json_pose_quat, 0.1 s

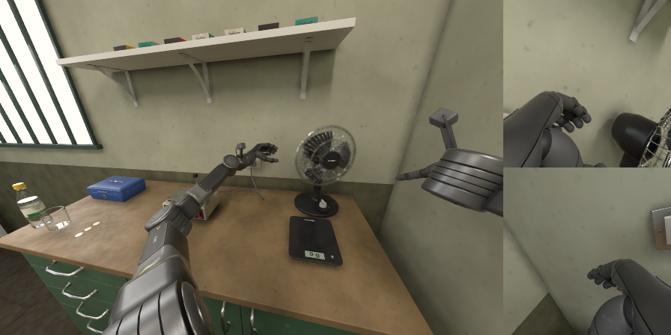R 628 177 317, 57 64 -51, 79 -61 13, 96, tips 15 -12 123, 21 106 124, 4 106 125, -13 107 122, -28 104 102. L 541 659 269, 86 -44 -27, -52 -72 -46, 58, tips 15 -10 124, 21 -83 125, 4 -84 125, -12 -84 122, -28 -86 109. Camera 69 84 506, 48 80 -37, 85 -53 -4
{"right": {"position": [0.628, 0.177, 0.317], "rotation": [0.168, -0.766, -0.411, -0.465], "gripper": 0.096, "thumb": [0.015, -0.012, 0.123], "index": [0.021, 0.106, 0.124], "middle": [0.004, 0.106, 0.125], "ring": [-0.013, 0.107, 0.122], "little": [-0.028, 0.104, 0.102]}, "left": {"position": [0.541, 0.659, 0.269], "rotation": [0.005, -0.704, 0.371, -0.605], "gripper": 0.058, "thumb": [0.015, -0.010, 0.124], "index": [0.021, -0.083, 0.125], "middle": [0.004, -0.084, 0.125], "ring": [-0.012, -0.084, 0.122], "little": [-0.028, -0.086, 0.109]}}

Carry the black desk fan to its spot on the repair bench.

{"right": {"position": [0.650, 0.175, 0.305], "rotation": [0.204, -0.732, -0.408, -0.506]}, "left": {"position": [0.566, 0.663, 0.234], "rotation": [0.014, -0.715, 0.298, -0.632], "little": [-0.027, -0.086, 0.109]}}
